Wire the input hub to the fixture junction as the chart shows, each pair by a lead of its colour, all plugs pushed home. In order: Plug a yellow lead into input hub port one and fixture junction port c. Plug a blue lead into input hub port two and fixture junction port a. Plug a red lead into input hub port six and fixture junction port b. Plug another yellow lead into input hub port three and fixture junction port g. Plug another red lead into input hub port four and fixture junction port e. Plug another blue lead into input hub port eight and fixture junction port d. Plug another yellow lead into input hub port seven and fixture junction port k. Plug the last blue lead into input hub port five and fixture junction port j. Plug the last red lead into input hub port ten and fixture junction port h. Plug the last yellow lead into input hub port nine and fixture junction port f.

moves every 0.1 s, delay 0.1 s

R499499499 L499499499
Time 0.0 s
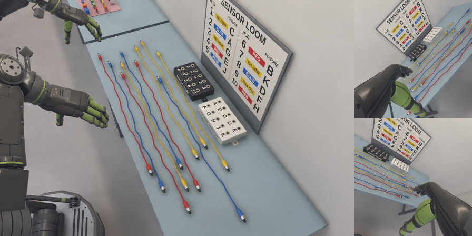C553 R440650358499600500598501517096t515488623i521606624m504606625r487607622l472604602e425627281 L415662463501600500401501483096t515512623i521394624m504394625r487393622l472396602e323647471

Lm500502500
Li498500500m500519499r500511501l500502501
Li496500500m500544485r500542494l502524507
R499499498 L499498498i495500500m501556462r502564467l506554496
Lm502543456r503553448l507562468
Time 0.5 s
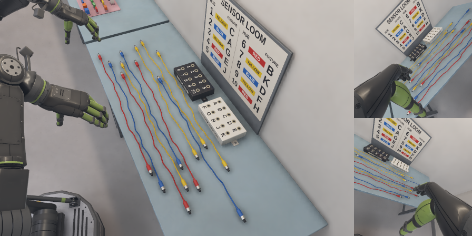C553 R440650358499600500598501517096t515488623i521606624m504606625r487607622l472604602e425627281 L415662463501600500401501483081t515512623i518394624m504437611r488435615l474421609e323647471

Li498500500m502519467r502525453l504540454
Lr501504475l502513464
Lm501501493
Lm500500496r500500498
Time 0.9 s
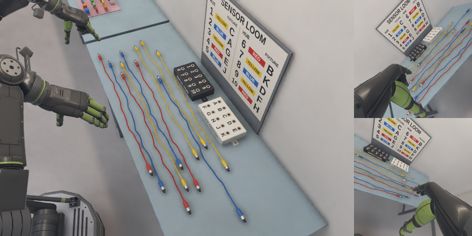C553 R440650358499600500598501517096t515488623i521606624m504606625r487607622l472604602e425627281 L415662463501600500401501483072t515512623i516395624m506456578r490460568l478461564e323647471

Rm500498500 Lr500500498l501500498
Ri498500500m500481499r500489501l500498501
Ri496500500m500456485r500458494l502476507 Ll500500498
Ri495500500m502444462r502436467l506446496 Ll500500498
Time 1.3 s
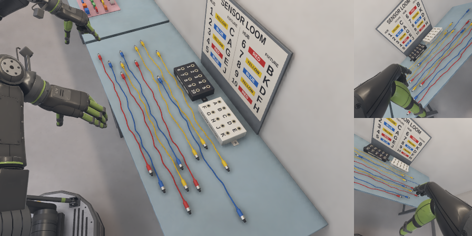C553 R440650358499600500598501517093t515488623i519606624m504586623r487592623l472599605e425627281 L415662463501600500401501483072t515512623i516395624m506456575r490460566l479461562e323647471

Ri496500500m502457456r503447447l507438468
Rm502481467r502475452l504460454
Rm501495486 Ll500500499
Rm500498493l501500485
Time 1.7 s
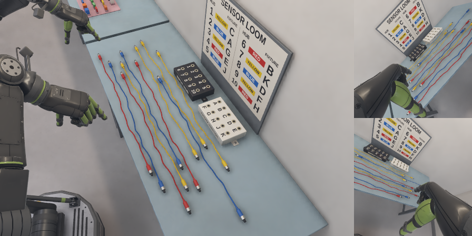C553 R440650358499600500598501517072t515488623i515605624m506544579r490540569l478539566e425627281 L415662463501600500401501483072t515512623i516395624m506456575r490460566l479461560e323647471

Rm500500495r500500498l501500497
R499496499l501500498 L500496499
R499490499e500491501 L500490499e500492500
R499482498l500500498e500482501 L499481499e500485501
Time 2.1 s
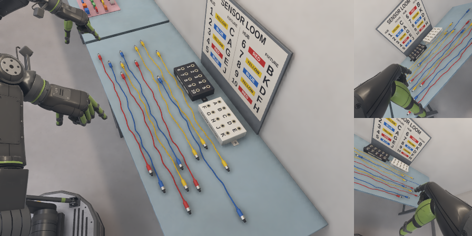C553 R440648358499600500598501517072t515488623i515605624m506544574r490540567l479539562e425626281 L415661463500600500401500483072t515512623i516395624m506456575r490460566l478461560e323644471

R499475498l500500498e500477501 L499474498e500478500
R499474498e499477502 L499474498e499475499
R499476499e499478502 L499476499e499477499
R499479499e500480501 L499478499e500481500
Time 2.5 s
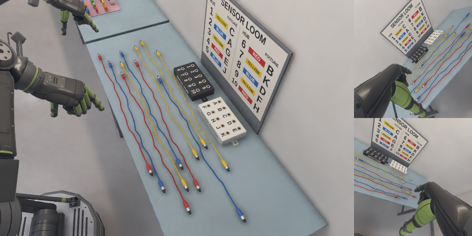C553 R440638358499600500598501517072t515488623i515605624m506544574r490540567l478539560e425616282 L415650463501600500401501483072t515512623i516395624m506456575r490460566l478461560e323634470

R499480499e500480501 L499479498e501482501
R499481499e501480501 L499480498e500483501
R499486498e502483500 L499485499e501488502
R499494498
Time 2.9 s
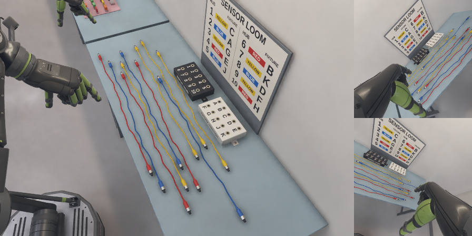C553 R440630358499600500598501518072t515488623i515605624m506544574r490540567l478539560e425607281 L415642463501600500401501483072t515512623i516395624m506456575r490460566l478461560e323626471

hold
hold
hold
L499497498
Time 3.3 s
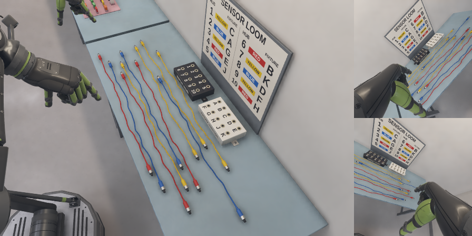C553 R440630358499600500598501517072t515488623i515605624m506544574r490540567l478539560e425607281 L415642463501600500401501483072t515512623i516395624m506456575r490460566l478461560e323627471

hold
L499500499
L498503500500501501500
L497506501499502502500
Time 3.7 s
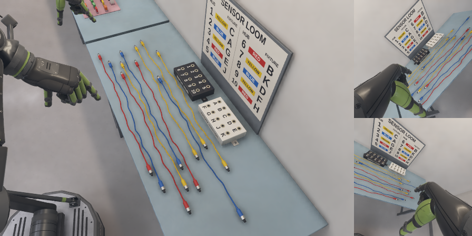C553 R440630358499600500598501517072t515488623i515605624m506544574r490540567l478539560e425607281 L414643463500600500401500484072t515512623i516395624m506456575r490460566l478461560e323627471

L497510502498503503500
L497514502498504503500e501510502
L496519502497506504500e501512502
L495522501497507505500e503516503
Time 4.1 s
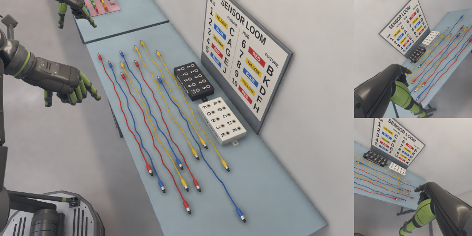C553 R440630358499600500598501517072t515488623i515605624m506544574r490540567l478539560e425607281 L413650465495600497401494490072t515512623i516395624m506456575r490460566l478461560e324632472

L496526500496508506500e505518503
L497529498496511506500e506519503
L497533495495513507500e508521502
L498534491495515507500e511523503
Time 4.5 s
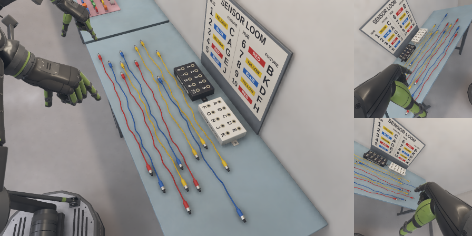C553 R440630358499600500598501517072t515488623i515605624m506544574r490540567l478539560e425607281 L412663464484598492401485507072t515512623i516395624m506456575r490460566l478461560e326640473

L499536487494517507500e513524502
L501537483494520506500e517523501
L503536479494522506500e521524500
L504535475494524505500e525525498
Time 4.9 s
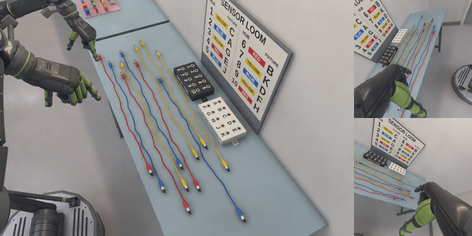C553 R440630358499600500598501517072t515488623i515605624m506544574r490540567l478539560e425607281 L412680458472595490410477537072t515512623i516395624m506456575r490460566l478461560e334650473

L504534470493527505500e527522497
L505533468493528504500e530520495
L507530465494531503500e534519493
L506526464494532503500e536512492
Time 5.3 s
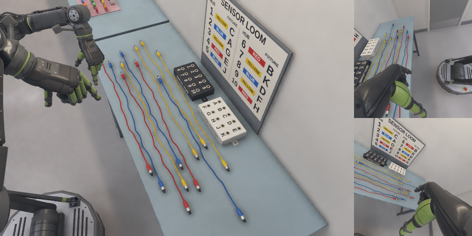C553 R440630358499600500598501517072t515488623i515605624m506544574r490540567l478539560e425607281 L415694444462592495436477574072t515512623i516395624m506456575r490460566l478461560e347660471

L506523462494533503500e538509490
L505519463495534502500e539506488
L504516465496534501500e541502486
L504514469496534502500e540497485
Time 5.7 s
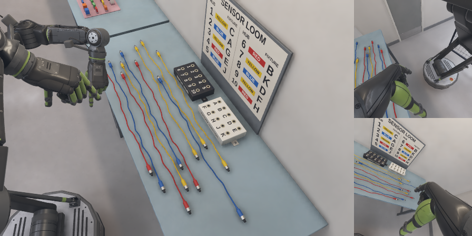C553 R440630358499600500598501517072t515488623i515605624m506544574r490540567l478539560e425607281 L417704429459591509483482597072t515512623i516395624m506456575r490460566l478461560e364662466

L504511472497535502500e540493483
L504507476498534502500e539489481
L503504481499532503500e537485480
L503501486500531504500e535482479
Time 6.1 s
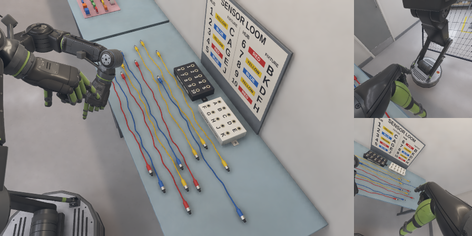C553 R440630358499600500598501517072t515488623i515605624m506544574r490540567l478539560e425607281 L420708420465590527534486593072t515512623i516395624m506456575r490460566l478461560e381657458

L504499490500529504500e533480478
L504497494501528505500e530478477
L504495499502527505500e525478478
L505494502503526506500e523478477
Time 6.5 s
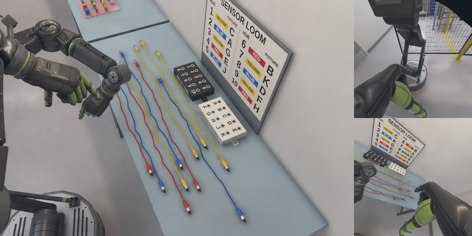C553 R440630358499600500598501517072t515488623i515605624m506544574r490540567l478539560e425607282 L422707418473587542571488569072t515512623i516395624m506456575r490460566l478461560e393648449

L505494505503525506500e521478477
L504493507503523506500e517480478
L505491509503521507500e515481479
L504491510504518507500e513484480
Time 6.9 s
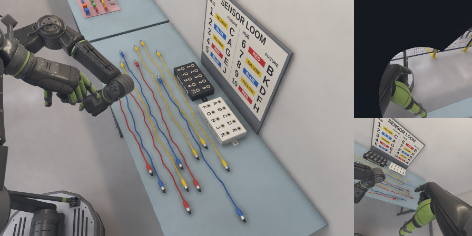C553 R440630358499600500598501517072t515488623i515605624m506544574r490540567l478539560e425607281 L425705422482582554592494540072t515512623i516395624m506456575r490460566l478461560e401639440

L505488510504516507500e510481481
L504488509503514507500e509484482
L504488508503511506500e506485485
L503489508503509505500e506490487
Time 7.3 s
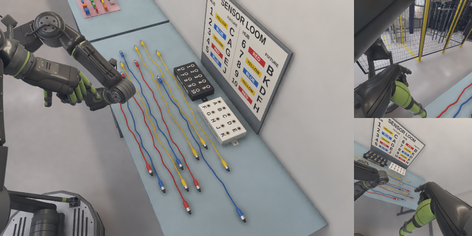C553 R440630358499600500598501517072t515488623i515605624m506544574r490540567l478539560e425607282 L427700427486578562598503520072t515512623i516395624m506456575r490460566l478461560e404631433

L503489507503507504500e504490489
L502492505503505504500e504493489
L501493504502504503500
L500495502
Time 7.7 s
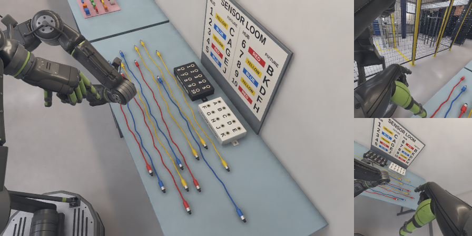C553 R440630358499600500598501517072t515488623i515605624m506544574r490540567l478539560e425607282 L429696430487574566599508511072t515512623i516395624m506456575r490460566l478461560e406628429

hold
hold
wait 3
L498498499
hold
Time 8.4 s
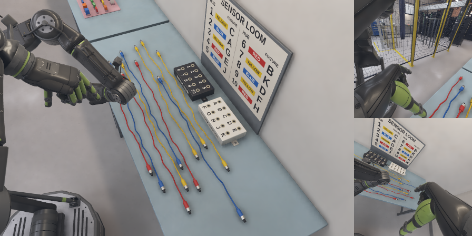C553 R440630358499600500598501517072t515488623i515605624m506544574r490540567l478539560e425607282 L429696430487574566599508511072t515512623i516395624m506456575r490460566l478461560e406628429

L499498499500501500500
hold
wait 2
R498500500
R497502501501499501500
